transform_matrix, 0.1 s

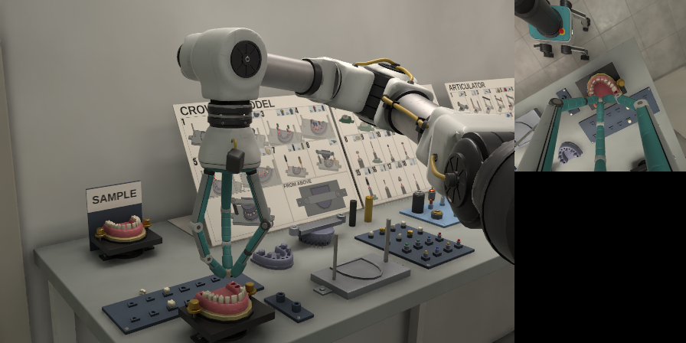R 382 -358 90, 1 4 -100, 90 -44 -1, 4, tips 0 -10 200, 8 5 200, -4 3 199. Base. Camera 390 366 417, -6 -97 -25, -100 6 1
matrix: 0.436 0.900 0.013 0.382 0.899 -0.436 0.040 -0.358 0.041 -0.005 -0.999 0.090; gripper: 0.004; thumb: 0.000 -0.010 0.200; index: 0.008 0.005 0.200; middle: -0.004 0.003 0.199
base: 0.000 0.000 0.000

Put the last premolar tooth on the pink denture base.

matrix: 0.093 0.996 0.006 0.366 0.995 -0.094 0.044 -0.359 0.044 0.002 -0.999 0.081; gripper: 0.000; thumb: 0.000 -0.005 0.198; index: 0.003 0.000 0.198; middle: -0.002 0.001 0.198
